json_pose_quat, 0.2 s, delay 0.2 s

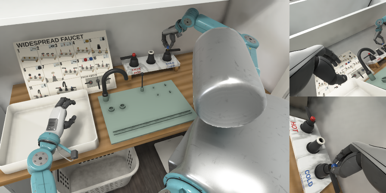R 540 -536 151, 2 -11 -99, 99 -11 3, 10, tips 15 33 124, 21 59 125, 4 58 126. L 588 109 148, 35 -78 -52, -37 39 -84, 40, tips 15 -19 124, 21 -75 125, 4 -74 125. Base. Camera 81 375 709, 40 -60 -69, -82 -57 2
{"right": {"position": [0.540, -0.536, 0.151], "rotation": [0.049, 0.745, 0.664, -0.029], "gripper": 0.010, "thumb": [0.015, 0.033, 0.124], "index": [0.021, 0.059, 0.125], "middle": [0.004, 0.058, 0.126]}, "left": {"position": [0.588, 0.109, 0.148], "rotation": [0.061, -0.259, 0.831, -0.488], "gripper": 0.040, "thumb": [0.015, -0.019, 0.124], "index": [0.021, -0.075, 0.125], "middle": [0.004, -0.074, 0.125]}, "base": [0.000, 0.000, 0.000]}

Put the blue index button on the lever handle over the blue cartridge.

{"right": {"position": [0.540, -0.536, 0.143], "rotation": [0.059, 0.745, 0.664, -0.021], "gripper": 0.000, "thumb": [0.015, 0.040, 0.122], "index": [0.021, 0.054, 0.124], "middle": [0.004, 0.055, 0.124]}, "left": {"thumb": [0.014, -0.019, 0.124], "middle": [0.004, -0.075, 0.125]}}
